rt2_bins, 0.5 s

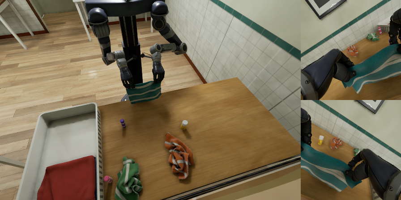R 414 -81 1017, 34 17 -93, 94 0 34, 6, tips 18 29 125, 21 50 125, 8 50 127, -13 47 122, -28 49 109. L 414 87 1018, 34 -17 -92, -94 0 -35, 5, tips 15 -29 124, 21 -49 125, 2 -48 126, -13 -48 122, -28 -49 109. Base. Camera 1078 -125 1733, -58 15 -80, 26 96 -1

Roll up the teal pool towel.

0 128 128 128 128 128 128 255 128 128 128 128 128 128 128 128 128 128 128 128 128 128 128 128 128 128 128 128 128 254 128 128 128 128 128 128 128 128 128 128 128 128 128 128 128 128 128 128
